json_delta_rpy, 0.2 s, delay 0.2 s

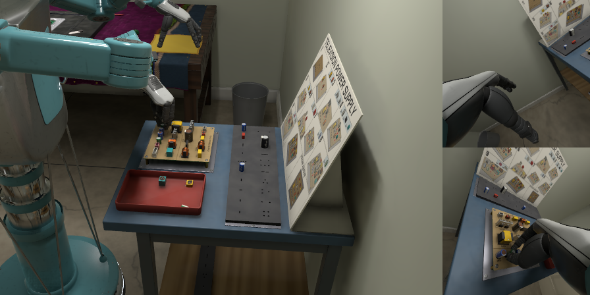R 416 -25 50, 0 0 -100, 66 -75 0, 1, tips 15 35 124, 16 58 125, 7 45 63. L 470 261 170, 0 0 -100, -100 0 0, 96, tips 15 12 123, 21 -106 124, 4 -106 125. Base. Camera 455 -1037 654, 10 82 -56, 99 -11 2

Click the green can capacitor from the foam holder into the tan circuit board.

{"right": {"position": {"x": -0.3, "y": 0.6, "z": -1.0}, "grip": 0.00}}
